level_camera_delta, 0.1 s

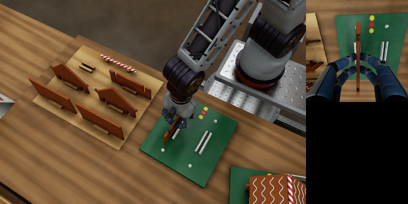R 67 795 389, 1 100 3, 85 1 -53, 1, tips 18 -6 147, 18 11 147, -18 10 146, -18 -7 146. Base. Camera 878, -1 87 49, 100 1 0

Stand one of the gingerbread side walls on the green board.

R500500500500499500500t500522487i500466479m500468481r500528482 B500500500
